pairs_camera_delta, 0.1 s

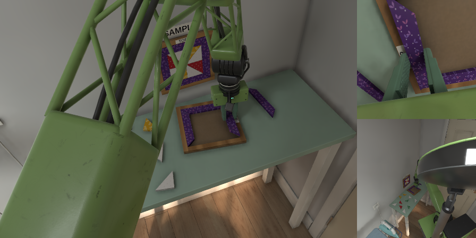R 177 -3 974, 13 70 70, -98 18 0, 26. Base. Camera 759, -12 -67 -74

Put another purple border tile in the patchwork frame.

position x=+0 y=+0 z=+4 rotation rx=-0.1 ry=+0.1 rz=-0.1 grip=-26 | base forward=+0 left=+0 turn_left=+0.0
